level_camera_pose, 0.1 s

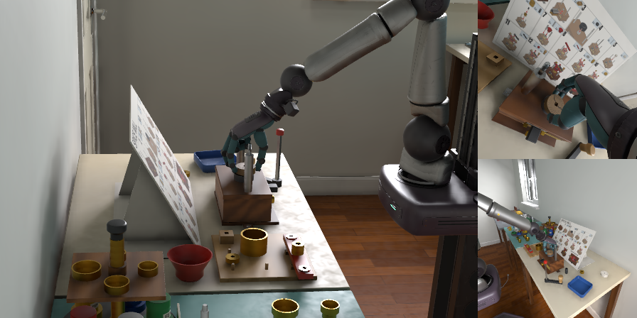R 43 689 1776, 0 100 0, -99 0 -13, 41, tips 15 17 124, 24 73 125, 6 74 125, -10 40 60, -21 40 54. Base. Camera 801, 1 35 94, 100 -4 0
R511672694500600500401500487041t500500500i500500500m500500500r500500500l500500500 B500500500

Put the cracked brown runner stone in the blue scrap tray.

R511668694500600500401500487027t500507499i499496499m500495499r500501498l500501499
